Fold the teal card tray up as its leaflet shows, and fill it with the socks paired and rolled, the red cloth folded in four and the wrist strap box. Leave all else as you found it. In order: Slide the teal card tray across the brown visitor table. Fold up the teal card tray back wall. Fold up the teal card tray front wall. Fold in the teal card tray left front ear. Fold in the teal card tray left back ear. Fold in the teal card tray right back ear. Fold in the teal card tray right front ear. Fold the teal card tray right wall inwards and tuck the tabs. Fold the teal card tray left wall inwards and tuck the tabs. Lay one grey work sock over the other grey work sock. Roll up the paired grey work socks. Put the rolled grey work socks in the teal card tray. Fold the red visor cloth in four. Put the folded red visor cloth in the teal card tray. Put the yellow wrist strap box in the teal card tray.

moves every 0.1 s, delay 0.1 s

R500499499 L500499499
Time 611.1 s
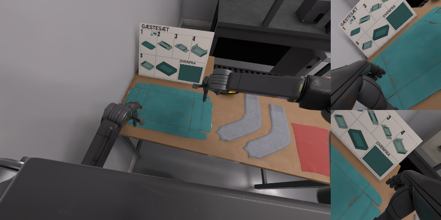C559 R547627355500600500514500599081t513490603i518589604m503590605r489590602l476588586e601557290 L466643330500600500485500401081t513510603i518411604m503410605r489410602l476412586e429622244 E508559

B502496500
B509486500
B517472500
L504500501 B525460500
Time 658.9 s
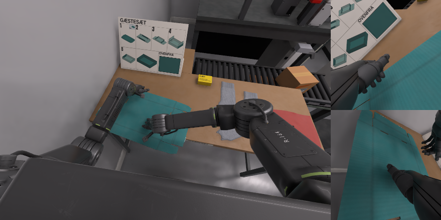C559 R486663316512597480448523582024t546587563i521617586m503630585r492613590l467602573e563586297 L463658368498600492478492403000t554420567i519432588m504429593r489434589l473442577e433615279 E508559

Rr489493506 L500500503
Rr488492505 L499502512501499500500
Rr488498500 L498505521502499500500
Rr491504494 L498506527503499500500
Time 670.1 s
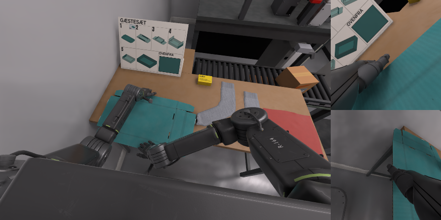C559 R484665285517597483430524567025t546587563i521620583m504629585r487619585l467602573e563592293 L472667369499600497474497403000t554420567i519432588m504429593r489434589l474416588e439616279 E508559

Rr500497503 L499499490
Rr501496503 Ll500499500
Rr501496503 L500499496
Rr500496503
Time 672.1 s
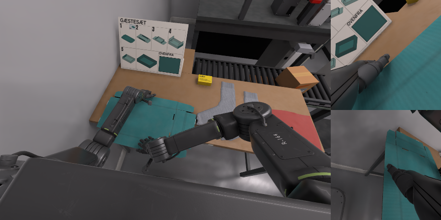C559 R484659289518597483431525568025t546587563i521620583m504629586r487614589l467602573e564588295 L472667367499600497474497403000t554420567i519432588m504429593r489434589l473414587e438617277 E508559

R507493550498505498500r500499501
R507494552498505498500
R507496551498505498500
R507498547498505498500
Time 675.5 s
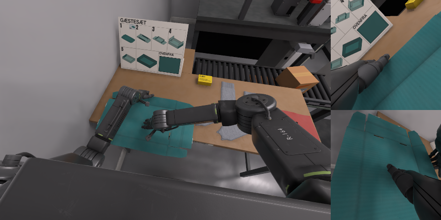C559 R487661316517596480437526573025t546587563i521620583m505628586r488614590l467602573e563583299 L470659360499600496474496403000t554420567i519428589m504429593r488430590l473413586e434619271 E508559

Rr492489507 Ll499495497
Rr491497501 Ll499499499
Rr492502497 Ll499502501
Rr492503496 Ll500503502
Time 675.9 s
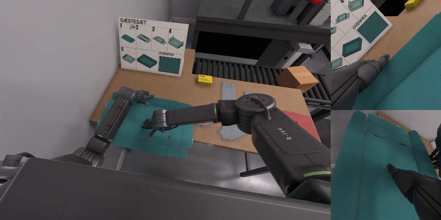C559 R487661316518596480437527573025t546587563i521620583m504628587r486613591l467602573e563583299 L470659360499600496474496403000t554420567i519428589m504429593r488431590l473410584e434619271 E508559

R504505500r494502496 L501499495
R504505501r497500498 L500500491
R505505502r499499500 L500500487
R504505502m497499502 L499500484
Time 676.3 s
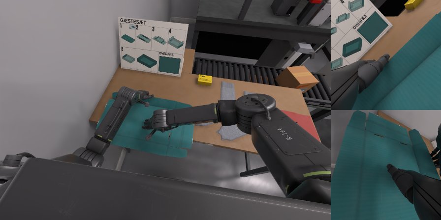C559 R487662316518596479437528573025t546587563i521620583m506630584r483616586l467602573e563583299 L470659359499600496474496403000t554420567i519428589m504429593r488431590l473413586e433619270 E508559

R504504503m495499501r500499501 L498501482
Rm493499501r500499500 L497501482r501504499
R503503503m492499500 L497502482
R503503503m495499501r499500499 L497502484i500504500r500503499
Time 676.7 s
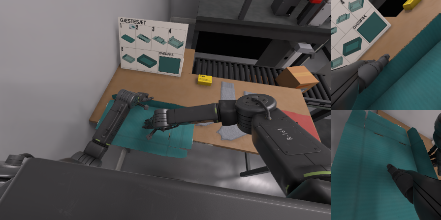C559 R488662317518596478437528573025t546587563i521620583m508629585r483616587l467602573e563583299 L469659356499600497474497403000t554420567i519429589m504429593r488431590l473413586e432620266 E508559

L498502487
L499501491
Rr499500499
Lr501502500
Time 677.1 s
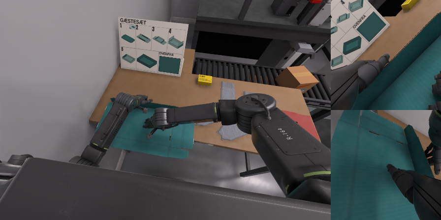C559 R488662318518596478438529573025t546587563i521620583m509629584r482615586l467602573e563583299 L468660352500600497474497403000t554420567i519429589m504429593r488431590l473413586e430620263 E508559

hold
hold
R502503500
R502505500
R502506500 Lm500501499
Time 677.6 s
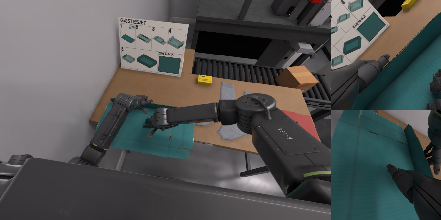C559 R488662318518596478438529573025t546587563i521620583m509629585r481615585l467602573e563583299 L468660351500600497474497403000t554420567i519429589m504429593r489431590l473413586e430620263 E508559

R502507500 L500501497
R502507500 L499501494
L498501491
L498502489
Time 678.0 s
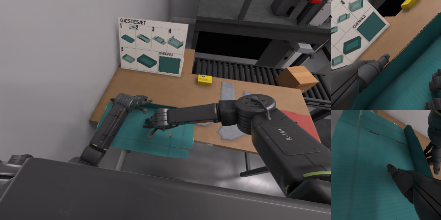C559 R488663318517596479437527573025t546587563i521620583m509630584r481615585l467602573e563583299 L468660351500600497474497403000t554420567i519429589m504429593r489431590l473413586e430620263 E508559

L497503488
Rm494499502 L497504487
L497504487r500502500
Rr499499499 L497504488i500504500
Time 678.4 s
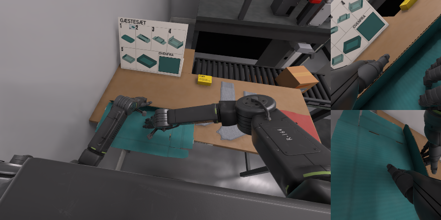C559 R488663318517596479437527573025t546587563i521620583m509630583r481615585l467602573e563583299 L467660349500600497474497403000t554420567i519429589m504428593r489431590l473413586e429620261 E508559

L497505489
L497504491m501503499
Lm501504499r500502500
Li500504499r500501500
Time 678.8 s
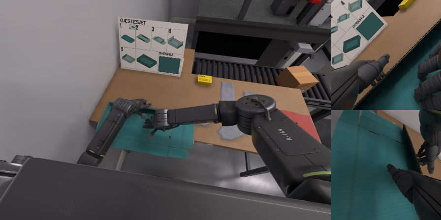C559 R488663318517596479437527573026t546587563i521620583m510630583r481614584l467602573e563583299 L467661346499600497474497403000t554420567i519428590m504427593r489431590l473413586e428621258 E508559

hold
Lm500505499
Li501503500
L499502498
L500500503
L502497509i500502500r500503499
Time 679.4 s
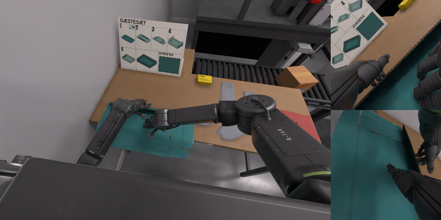C559 R488663318517596479437527573026t546587563i521620583m510631583r481614584l467602573e563583299 L467661346499600497474497403000t554420567i519429589m504427592r489431590l473413586e428621258 E508559

L504495514
L505494518m500504499r500502499
L505495519
L504495521
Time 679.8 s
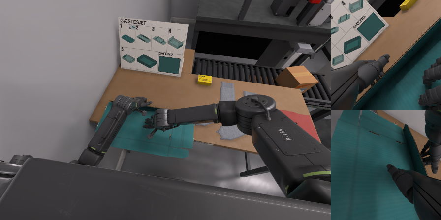C559 R488663319517596479437527573026t546587563i521620583m509631583r481614584l467602573e563583299 L468659350499600497474497403000t554420567i519430589m504430592r489433589l473413586e429620262 E508559

L504496521m500501500r500502499
L504497520i500502499m500498502r500501500
L503497515
Rr500499499
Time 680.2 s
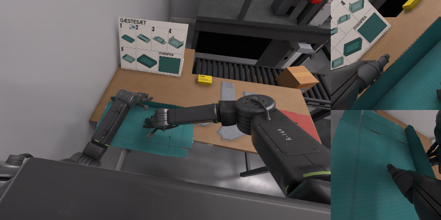C559 R488663318517596479438527573027t546587563i521620582m508632581r480615584l467602573e563583299 L469658356499600496474496404000t554420567i519431589m504431592r489434589l473413586e432619267 E508559

Rr499499499
hold
hold
L500500500
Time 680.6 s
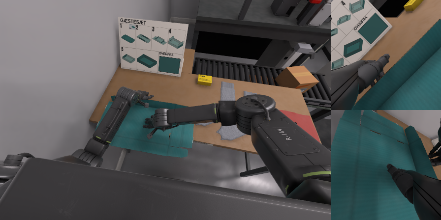C559 R488663318518596479438528573027t546587563i521620582m508633581r480614583l467602573e563583299 L470657358499600497474497404000t554420567i519432588m504430593r489434589l473413586e432619269 E508559

hold
L500501500
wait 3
L499501494
L498502488
L497503482
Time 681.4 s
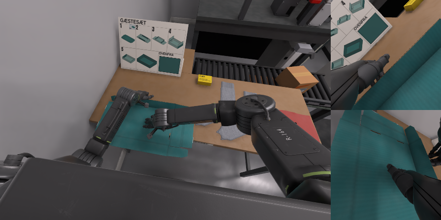C559 R488663318518596479438528573027t546587563i521620582m508633581r479614583l467602573e563583299 L470658358499600497474497403000t554420567i519432588m504430593r489434589l473413586e432619269 E508559

L497504479
L496505478
L496506478
L496508479
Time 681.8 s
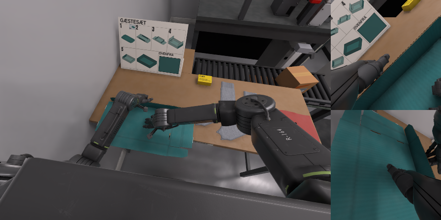C559 R488663318518596479438528573027t546587563i521620582m508633581r479614583l467602573e563583299 L469658353499600497474497403000t554420567i519431588m504430593r489433589l473413586e431620264 E508559

L496509480
L497511482
L497511484
L498511487
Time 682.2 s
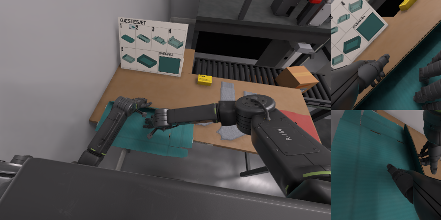C559 R488664318517596479438528573027t546587563i521620582m508633581r479614583l467602573e563583299 L468660347499600497474497403000t554420567i519430588m504427593r489433590l473413586e429621259 E508559

L498511489m500504500r500502499
L498510490
Lm500505501
Rm495496505 L499509493m500505501
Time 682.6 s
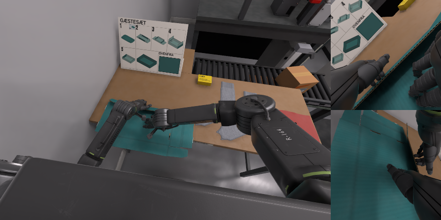C559 R488664318517596479438528573027t546587563i521620582m509633581r479614583l467602573e563583299 L467661345500600499474498403000t554420567i519429588m504425593r488431589l473413586e428621256 E508559

Ri499500500
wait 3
Ri501500500m494497505
hold
Rm494496505
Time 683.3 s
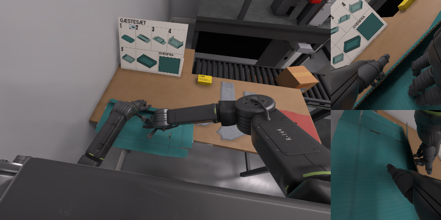C559 R488664318517596479437527573027t546587563i521620582m509632581r479614583l467602573e563583299 L467662345500600499474499403000t554420567i519428588m504424592r488431589l473413586e428621256 E508559

Ri499500500m495496505
Ri500501498
Ri500502497
hold
Ri500503496
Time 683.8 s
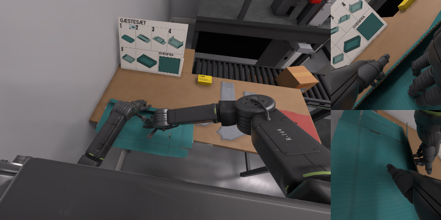C559 R488664318517596479437527573027t546587563i521620582m509632581r479614583l467602573e563583299 L467662345500600499474499403000t554420567i519428588m504424592r488430589l473413586e428621256 E508559

L500504497
L500499500
L502494506
L503490513
L504489520
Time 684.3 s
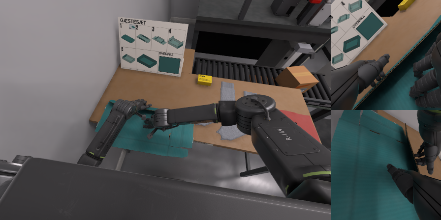C559 R488663318517596479437527573027t546587563i521621581m509632581r479614583l467602573e563583299 L467661346499600498474498403000t554420567i519430588m504426593r488433589l473413586e428621257 E508559

L505489525m500502500r500500501
L505491528m500501500
L506493528r500501500
L505491526
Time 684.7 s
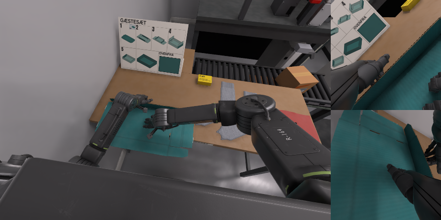C559 R488663319518596479438528573028t546587563i521622580m509632581r479614583l467602573e563583299 L469658353499600496474496403000t554420567i519431588m504429594r489433589l473413586e430620264 E508559

L504490521
L503491514
hold
hold
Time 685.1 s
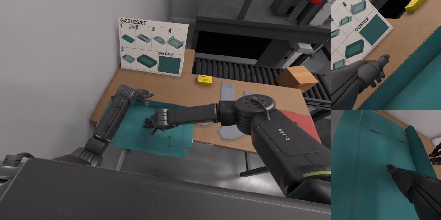C559 R488664318518596479438528573028t546587563i521622580m509633580r479614583l467602573e563583299 L470655359499600497474496404000t554420567i519432588m504429594r489434589l473413586e433619270 E508559

hold
hold
L499492500
L498484499
L493476492502499500500
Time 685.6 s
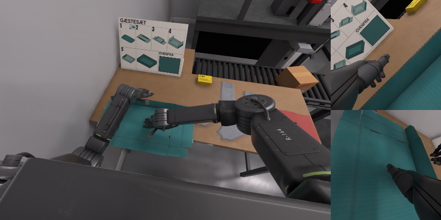C559 R488664318518596479438528573028t546587563i521622580m509633580r479614583l467602573e563583299 L470654360499600497474497403000t554420567i519432588m504429594r489434589l473413586e433619271 E508559

L487474482505497499500
L481478470508495498500
L477485463510494498500
L478491464509495498500
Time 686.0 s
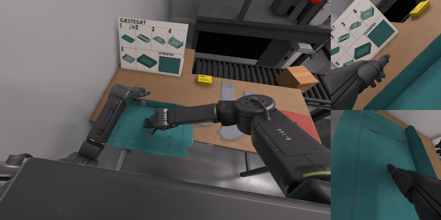C559 R488664318518596479438528573028t546587563i521622580m509633580r479614583l467602573e563583299 L467647356500600501476501403000t554420567i519432588m504429594r489434589l473413586e429619267 E508559

L482495470508496499500
L489498480
hold
L498500496501499500500
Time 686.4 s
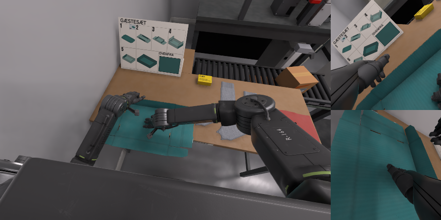C559 R488664319518596478438528573028t546587563i521622580m508633580r479614583l467602573e563583299 L461645346502599510481510402000t554420567i519432588m504429594r489434589l473413586e424620254 E508559

hold
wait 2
Lt502502502i500500502m500501500
Lt509517512i498495509m500508497r500504499l500501501
Lt505543527i496487515m500523488r501515495l501517506
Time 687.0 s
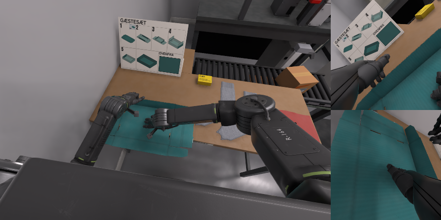C559 R488664319518596479438528573028t546587563i521622580m508633580r479614583l467602573e563583299 L461645346502599511482511402000t556421568i519432590m504430593r489435589l473413586e424620252 E508559

Lt483567535i495484513m501530477r502527483l505543499
Lt454574526i495488507m502524476r503526472l509552476
Lt457553512r502517475l507536460
Lt469530500i499496499l506512465
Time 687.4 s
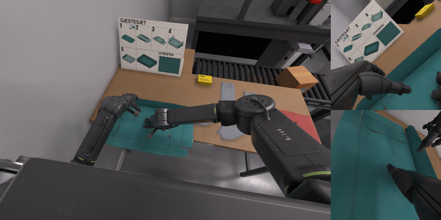C559 R488664319518596479438528573028t546587563i521622580m508633580r479614583l467602573e563583299 L461645346502599511482511402042t535491606i513414604m505460570r491463567l477464577e424620252 E508559

Lt488512497m500502495r500501495
Lt493505498i500498499m500501496r500501496l501499495
L501500499t497496500i500504501
L499501493501500500500t498491499i499512497
